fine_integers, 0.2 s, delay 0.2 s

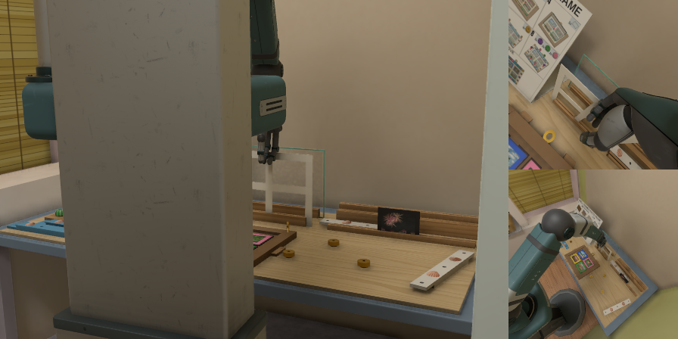R 661 141 992, -22 9 -97, 97 1 -22, 21, tips 15 29 124, 21 66 126, 4 63 125. Base. Camera -751 -404 1259, 91 37 -19, 37 -93 -1
66078,14083,99151,-20567,-20640,1400,2074,1481,2851,12436,2082,6556,12562,395,6293,12505,0,0,0

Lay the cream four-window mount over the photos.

71153,14613,102058,-21137,-22138,-1088,2238,1494,2827,12440,2078,6481,12564,458,6551,12554,0,0,0
